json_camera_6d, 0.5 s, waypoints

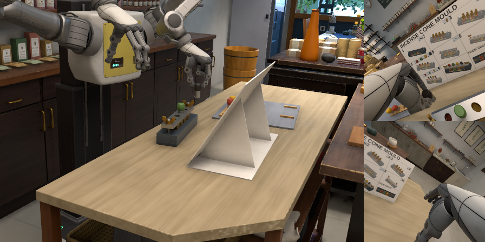R -143 -157 1088, -5 95 31, 81 22 -54, 104, tips 9 -10 133, 25 112 135, 6 113 135, -11 113 131. L 58 -131 1477, -4 95 32, -99 -9 14, 11, tips 15 -31 134, 16 -68 135, 7 -48 68, -11 -47 60. Base. Camera 1337, 4 -95 -31
{"right": {"position": [-0.143, -0.157, 1.088], "rotation": [0.578, -0.226, 0.784, 0.815, 0.215, -0.538], "gripper": 0.104, "thumb": [0.009, -0.010, 0.133], "index": [0.025, 0.112, 0.135], "middle": [0.006, 0.113, 0.135], "ring": [-0.011, 0.113, 0.131]}, "left": {"position": [0.058, -0.131, 1.477], "rotation": [-0.161, 0.308, -0.938, -0.986, -0.089, 0.140], "gripper": 0.011, "thumb": [0.015, -0.031, 0.134], "index": [0.016, -0.068, 0.135], "middle": [0.007, -0.048, 0.068], "ring": [-0.011, -0.047, 0.060]}, "base": [0.000, 0.000, 0.000]}

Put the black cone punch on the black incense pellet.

{"right": {"position": [-0.143, -0.156, 1.088], "rotation": [0.578, -0.226, 0.784, 0.815, 0.216, -0.538], "gripper": 0.104, "thumb": [0.009, -0.010, 0.133], "index": [0.025, 0.112, 0.135], "middle": [0.007, 0.113, 0.135], "ring": [-0.011, 0.113, 0.131]}, "left": {"position": [-0.019, -0.086, 1.373], "rotation": [-0.281, 0.281, -0.917, -0.959, -0.128, 0.255], "gripper": 0.000, "thumb": [0.015, -0.045, 0.130], "index": [0.019, -0.055, 0.131], "middle": [0.007, -0.048, 0.068], "ring": [-0.011, -0.047, 0.060]}, "base": [0.000, 0.000, 0.000]}
